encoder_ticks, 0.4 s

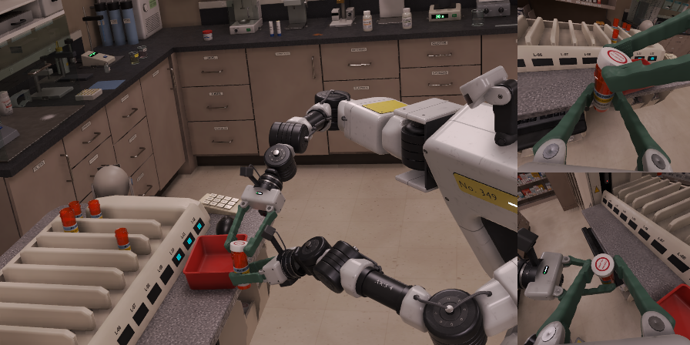R joints 116 96 -86 133 -36 -7 -81, 545 -405 189, 77 38 -52, 44 -90 0, 39. L joints 91 -16 -78 71 -23 -28 -110, 551 -404 118, 37 -84 -39, -92 -40 0, 31. Torso joints 495. Camera 1217 996 1030, -43 -81 -39, -85 51 -12
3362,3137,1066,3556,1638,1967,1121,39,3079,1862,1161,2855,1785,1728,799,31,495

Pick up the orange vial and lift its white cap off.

3364,3108,1080,3544,1598,1963,1141,1,3079,1863,1161,2856,1784,1728,799,0,495
